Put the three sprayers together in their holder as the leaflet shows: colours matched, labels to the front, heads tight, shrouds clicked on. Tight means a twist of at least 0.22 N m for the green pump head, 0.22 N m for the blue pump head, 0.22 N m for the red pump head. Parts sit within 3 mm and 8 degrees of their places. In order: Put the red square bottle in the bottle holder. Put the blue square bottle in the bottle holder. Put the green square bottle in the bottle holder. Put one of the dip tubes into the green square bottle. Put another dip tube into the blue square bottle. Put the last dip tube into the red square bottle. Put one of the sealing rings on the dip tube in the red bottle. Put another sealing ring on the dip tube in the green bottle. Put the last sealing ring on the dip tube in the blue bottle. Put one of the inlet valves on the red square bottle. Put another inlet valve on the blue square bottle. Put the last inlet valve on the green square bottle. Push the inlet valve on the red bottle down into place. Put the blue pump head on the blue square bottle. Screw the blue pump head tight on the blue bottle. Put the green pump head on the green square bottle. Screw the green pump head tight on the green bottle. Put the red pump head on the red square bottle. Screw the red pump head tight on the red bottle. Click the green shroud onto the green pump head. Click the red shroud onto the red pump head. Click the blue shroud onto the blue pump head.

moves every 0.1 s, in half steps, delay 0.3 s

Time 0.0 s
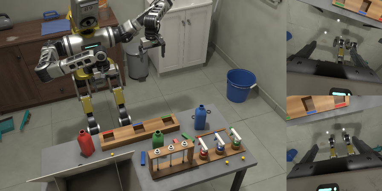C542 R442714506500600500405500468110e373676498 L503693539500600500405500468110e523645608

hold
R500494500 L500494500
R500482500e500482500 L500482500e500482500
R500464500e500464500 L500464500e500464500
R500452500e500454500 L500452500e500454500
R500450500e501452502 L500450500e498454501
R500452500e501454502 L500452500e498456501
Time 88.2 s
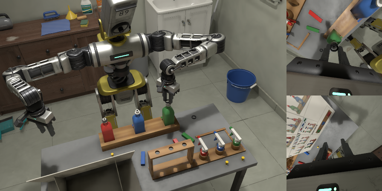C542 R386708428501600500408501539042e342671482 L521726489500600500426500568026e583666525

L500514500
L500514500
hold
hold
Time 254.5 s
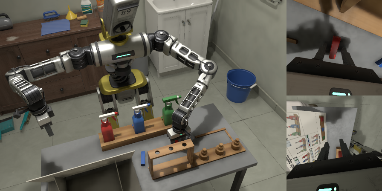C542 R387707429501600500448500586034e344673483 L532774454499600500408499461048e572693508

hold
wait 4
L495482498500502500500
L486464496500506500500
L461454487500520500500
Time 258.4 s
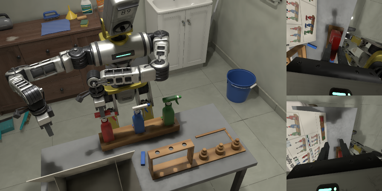C542 R387708429501600500448500586034e344672484 L440718463500600500473500596021e511667478

L503514501
L504514500
L504514500
L503512501
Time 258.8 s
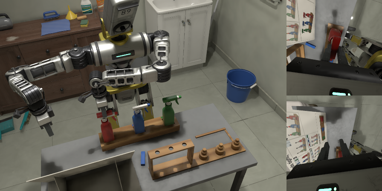C542 R387708429501600500448500586034e344672484 L441721464500600500472500596021e513669477

hold
hold
L500506500
hold
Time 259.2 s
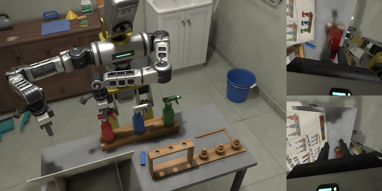C542 R387707429501600500448500586034e344672484 L442723465499600500472500596021e513670477

hold
L500500500
hold
hold
hold
L500500500500500500523
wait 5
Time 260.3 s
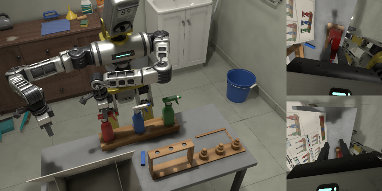C542 R387707429501600500448500586034e344672484 L442723465500600500472500596021e513670477

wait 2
R507502501
R523510501
R547520502 L500494500
R574530505 L502482499
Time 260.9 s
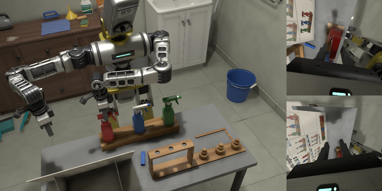C542 R388708429501600500448500586034e344672483 L442723465500600500472500596044e513670477

R595538507 L510466501500498500500
R609542506 L532452505
R615544505 L563452511500496500500
R618546506 L593472515500492500500
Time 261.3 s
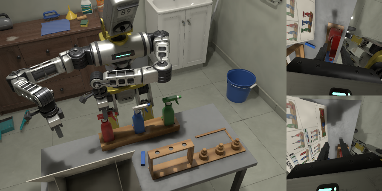C542 R405715430501600500448500586034e349675476 L444718465500600500471500596044e514668477

R616546507500500500500 L611490519500492500500
R613546506e579520440 L617496522502492499500e613498527
R606542506 L617496522502492499500
R590534505 L619496521501492497500
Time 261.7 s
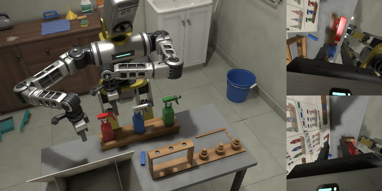C542 R430725431500600501448500586034e363680462 L464712468499600499467500594044e532666479

R570528507 L619498521502492499500
R548518503 L617498522502492499500
R528510501 L617498522500492500500
L617496522499492498500
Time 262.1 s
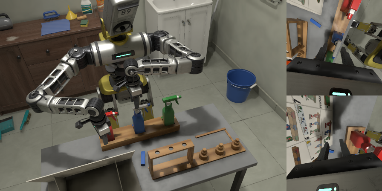C542 R446731432500600500448500586034e378684453 L486711472500600500462500592044e555666489

R503502501 L617496522501492497500e582502594
L616496520502492499500e571502600
L616496520502492499500e562506605
L616496520502490499500e552506606
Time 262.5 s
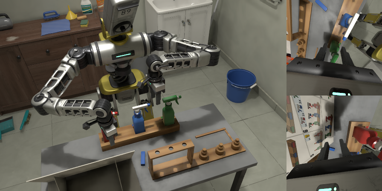C542 R450733433500600500448500586034e381685452 L514711477500600499456501590044e575668507

L616496520502490499500
L618496519499492498500
L619498521499492498500
L617498522502492499500
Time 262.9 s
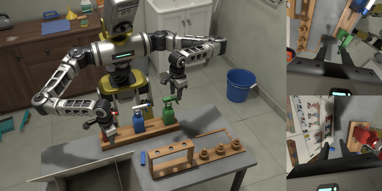C542 R450732433501600500448500586034e381685452 L536710481500600500450500587044e587669530

L615496521502492499500
L611496519499492498500
L604496518499492498500
L587496516501494497500
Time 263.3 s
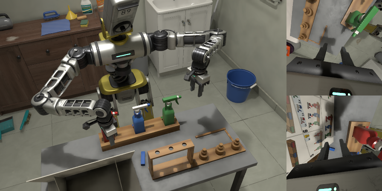C542 R450733433500600500448500586034e381685452 L561709485500600500445500584044e590671549

L568498511501496497500
L545498507500496500500
L527498503
L511500503
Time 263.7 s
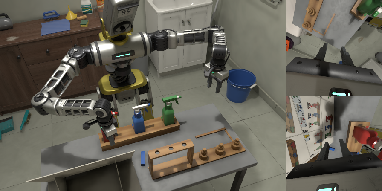C542 R450733433500600500448500586034e381685452 L580708488500600500442500581044e590671558

hold
hold
hold
B500500503
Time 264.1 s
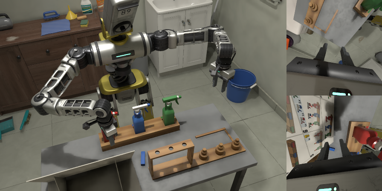C542 R450733433500600500448500586034e381685452 L584708489500600500441500581044e590671559

B500500514
B500500531
B500500548
R503500501 L504500503 B500500560
B501500565
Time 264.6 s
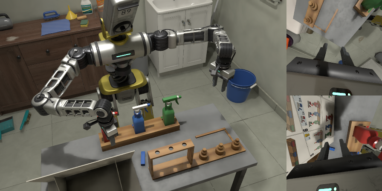C542 R453733432501600500446500584034e385685448 L585708492500600500439500579044e589671564

B501500563
R500500500498500501500 B500500555
B500500542
L497500499 B500500524
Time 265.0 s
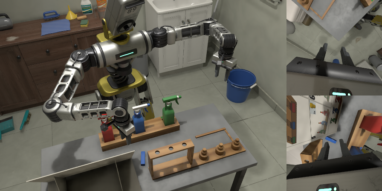C542 R474733433500600500432500573034e405685436 L593708516500600500426500567044e584671588

R498500496
R496500497 L498500496
hold
hold
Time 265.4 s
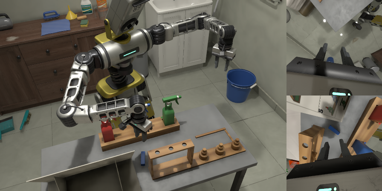C542 R486733435500600500425500566034e415685432 L596708530500600500419500559044e580671598

hold
R500514500500490500505
R500532500500480500500
R500558500500466500500
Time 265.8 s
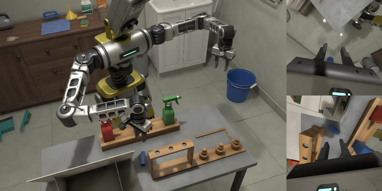C542 R485732435500600500425500566034e414685432 L596708530500600500419500559044e580671598

R500576500500454500505
R500590500500444500500
R500594500500442500503
R500582500500448500500
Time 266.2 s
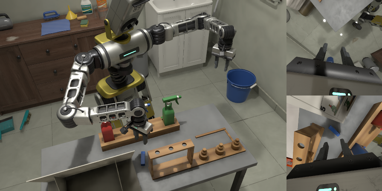C542 R485744435500600500411500546044e413689433 L596708530500600500419500559044e580671598

R500564500500458500500
R500544500500472500500
R500528500500484500500
R502512499499492498500
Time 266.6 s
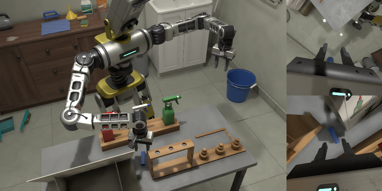C542 R485761435500600500401500510047e414695435 L596708530500600500419500559044e580671598

R502506499499496498500
R500502500500498500500
hold
R500500500
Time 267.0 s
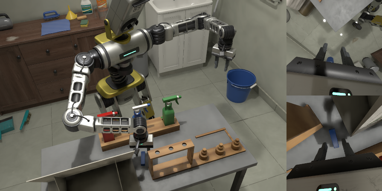C542 R486765435500600500400500502047e415697435 L596708530500600500419500559044e580671598

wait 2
R498512501
R497524499
R497532499
R500534500
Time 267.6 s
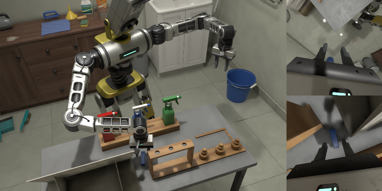C542 R486765435500600500400500501047e415697435 L596708530500600500419500559044e580671598

R501528502
R501520502
hold
hold
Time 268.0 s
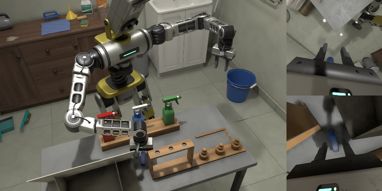C542 R485772435500600500400500501047e416700436 L596708530500600500419500559044e580671598

hold
R499500498500500500469
hold
R500500500
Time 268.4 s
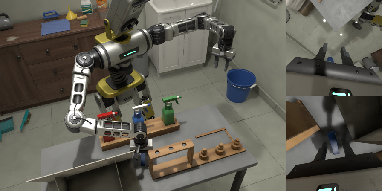C542 R485774435500600500400500501047e416700437 L596708530500600500419500559044e580671598

hold
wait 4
R499482503500502500500
R498462505500506500500
R497440520500518500500
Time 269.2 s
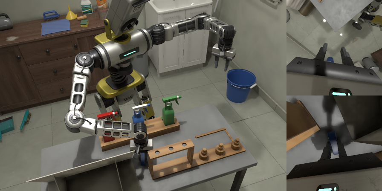C542 R485774435500600500400500501020e416700437 L596708530500600500419500559044e580671598

R495426537500532500500
R494410547500542500500
R493400554502548499500
R492396557503550501500
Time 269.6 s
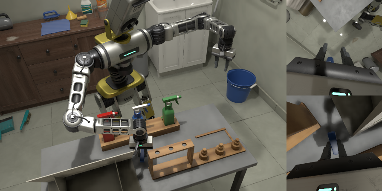C542 R485765438500600500401500511020e413697435 L596708530500600500419500559044e580671598

R491394558501550502500
R492394559501550502500
R492394559500550500500e526456490
R493394558500550500500e529428486
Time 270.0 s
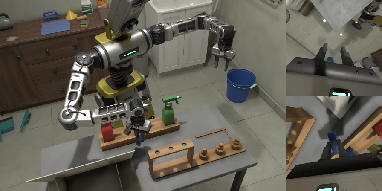C542 R483743450501600500410501544020e413691434 L596708530500600500419500559044e580671598

R494392560503550501500e527404487
R493394561503552501500e529400495 Le500500500
R493404561503554501500e530402504
R492452559501552502500e528436505
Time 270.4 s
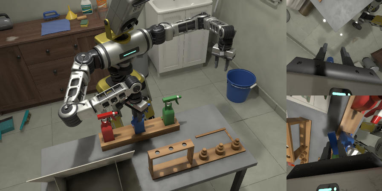C542 R482720462501600499433501574020e418676431 L596708530500600500419500559044e580671598

R493504554501544502500
R496544534502528499500
R500560512502512499500
R501550502
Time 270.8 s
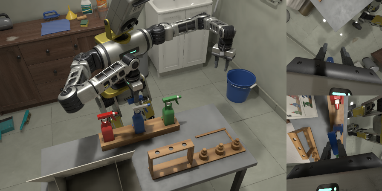C542 R480707476500600499468501595020e424663432 L596708530500600500419500559044e580671598

R500530500
R500516500
R500508500
hold
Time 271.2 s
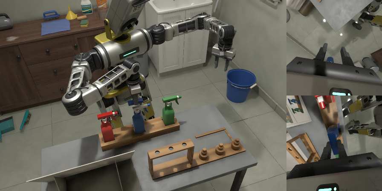C542 R480716478500600500473500596020e425668431 L596708530500600500419500559044e580671598

hold
hold
hold
hold
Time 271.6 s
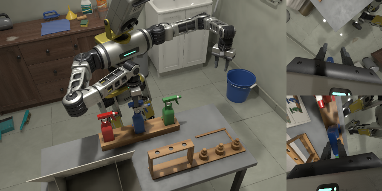C542 R480718478500600500473500596020e425669431 L596708530500600500419500559044e580671598

R507506496
R514514492500498500500
R513516495
R506514499500498500500
R504514503
R505514502
R504514500
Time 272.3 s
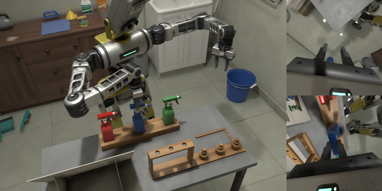C542 R482720477500600500472500596020e426671431 L596708530500600500419500559044e580671598

R502512499
hold
R500506500
hold
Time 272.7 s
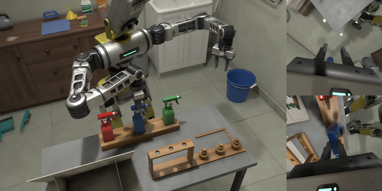C542 R483723477500600500472500596020e427672431 L596708530500600500419500559044e580671598

hold
R500500500
hold
hold
hold
R500500500500500500523
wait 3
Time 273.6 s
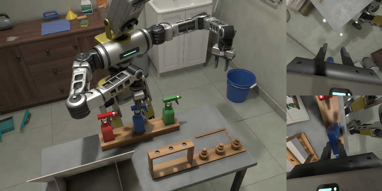C542 R483723477500600500472500596020e427672431 L596708530500600500419500559044e580671598

R500494500
R500482500
R493464492
R479446478
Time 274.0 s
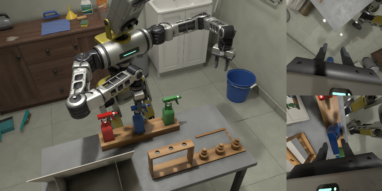C542 R483723477500600500472500596043e427672431 L596708530500600500419500559044e580671598

R462442457
R443454433
R431468420
R426474415
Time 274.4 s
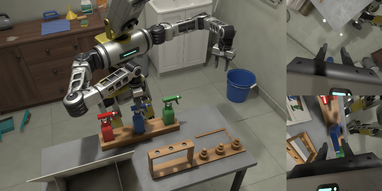C542 R480714474500600500472500596043e420667431 L596708530500600500419500559044e580671598

R432476421
R443480433
R457486451
R472490465
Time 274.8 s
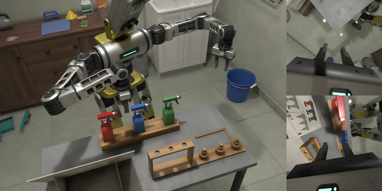C542 R465707457501600500472500596043e396668435 L596708530500600500419500559044e580671598

R484494479
R493498492
hold
R500500500
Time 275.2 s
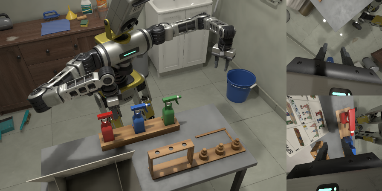C542 R456704447500600500472500596043e387668439 L596708530500600500419500559044e580671598

hold
hold
hold
hold
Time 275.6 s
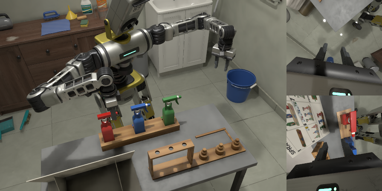C542 R456704447500600500472500596043e387668439 L596708530500600500419500559044e580671598

hold
hold
hold
hold
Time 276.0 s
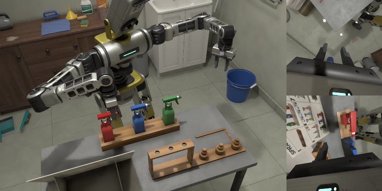C542 R456704447500600500472500596043e387668439 L596708530500600500419500559044e580671598

hold
hold
hold
hold
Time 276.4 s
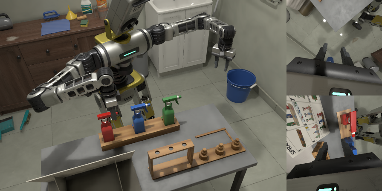C542 R456704447500600500472500596043e387668439 L596708530500600500419500559044e580671598

done
